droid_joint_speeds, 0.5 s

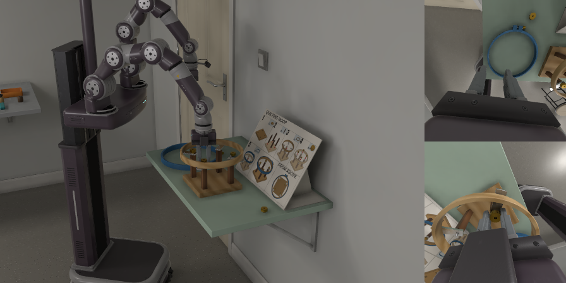R joints 8 38 29 76 0 37 66, 504 -250 147, 0 0 -100, -96 -28 0, 25. L joints 1 -5 32 116 1 38 -152, 341 190 281, -1 -1 -100, 48 -87 0, 39. Torso joints 790. Base. Camera 942 -2072 972, -20 91 -37, 98 21 -1

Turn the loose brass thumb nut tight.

[0.00, 0.00, 0.00, 0.01, 0.00, 0.00, -0.01, 0.59, 0.00, 0.00, 0.00, 0.00, 0.00, 0.00, 0.00, 0.58, 0.000, 0.000, 0.000, 0.000]
